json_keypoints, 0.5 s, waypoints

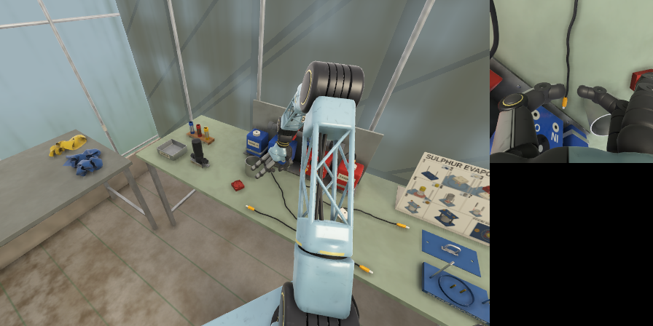R 714 -312 931, 3 7 -100, 12 99 7, 19, tips 0 -22 157, 30 122 159, 0 20 160, -30 124 157. Base. Head -23 41. Camera 18 170 1704, 70 -30 -65, -39 -92 0
{"arm": {"points": [709.7, -320.2, 1050.4, 711.4, -331.3, 929.4, 716.0, -293.1, 932.1], "thumb": [0.0, -21.8, 157.4], "index": [30.3, 122.0, 159.4], "middle": [0.0, 20.1, 159.9], "ring": [-30.3, 124.3, 157.3]}, "base": [0.0, 0.0, 0.000], "head": [-0.403, 0.714]}

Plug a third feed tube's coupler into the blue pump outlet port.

{"arm": {"points": [708.8, -318.0, 971.0, 707.6, -334.5, 850.6, 710.6, -296.1, 851.5], "thumb": [0.0, -22.0, 157.5], "index": [30.3, 125.3, 156.2], "middle": [0.0, 20.2, 159.8], "ring": [-30.3, 124.4, 157.1]}}
